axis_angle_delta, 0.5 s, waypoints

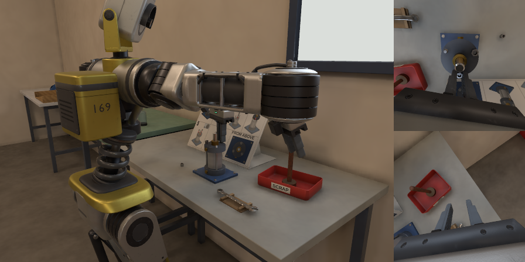R 361 -378 199, 37 -18 -91, -45 -89 0, 32. L 433 -21 144, 0 0 -100, 29 96 0, 12. Base. Camera -364 -765 473, 64 72 -26, 74 -67 -2

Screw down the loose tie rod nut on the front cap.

right position: 0.0 0.0 0.0
left position: 0.0 0.0 0.1; rotation: 0.03 0.02 -1.00 10.0; gripper: 2.7
base: 0.0 0.0 0.0
